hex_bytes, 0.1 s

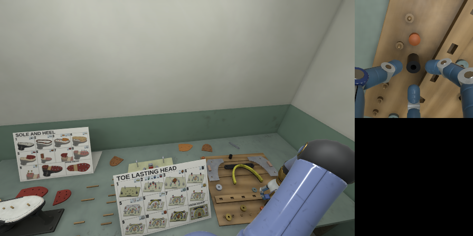R 469 744 365, -1 100 0, 5 0 100, 35, tips 0 -26 147, 22 13 146, -22 13 146. Base. Camera 809, 0 56 83, 100 0 0

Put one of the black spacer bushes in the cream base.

7F87FC86C800800800BFE800800800800800800800800800800800800
